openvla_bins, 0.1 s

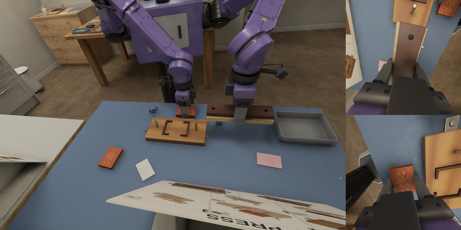R 56 -19 722, 14 71 69, -21 70 -68, 55. L 202 -6 531, 14 71 69, 21 -70 68, 57. Base. Camera 508, -14 -71 -69

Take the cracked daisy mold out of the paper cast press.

128 128 128 128 128 128 201 128 128 128 128 128 128 128 128 128 128
